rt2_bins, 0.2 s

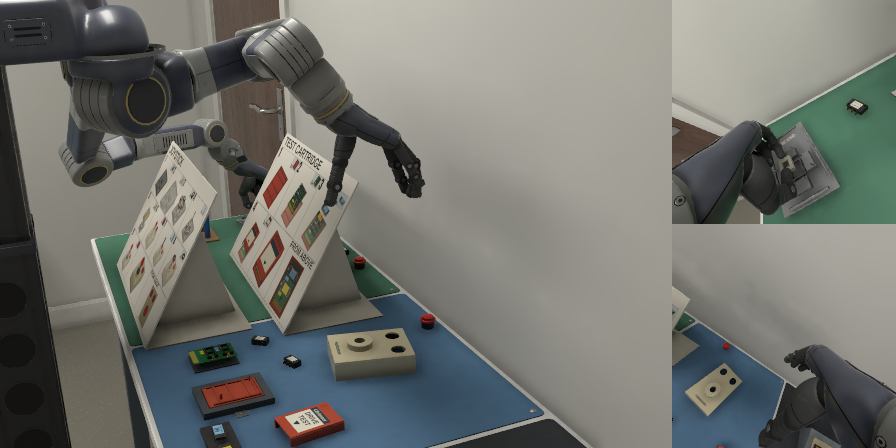R 392 -331 322, 0 0 -100, 100 0 0, 96, tips 15 -12 123, 21 106 124, 4 106 125, -13 107 122, -28 104 102. L 458 504 38, 0 0 -100, -98 -21 0, 7, tips 18 -31 107, 18 -61 108, 6 -45 66, -10 -41 59, -22 -41 53. Base. Camera -39 -1336 666, 33 88 -34, 93 -36 -4

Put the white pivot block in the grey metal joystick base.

0 128 128 128 128 128 128 0 128 128 128 128 128 128 128 128 128 128 128 128 128 128 128 127 127 128 119 126 128 255 128 128 128 128 128 128 128 128 128 128 128 128 128 128 128 128 128 128
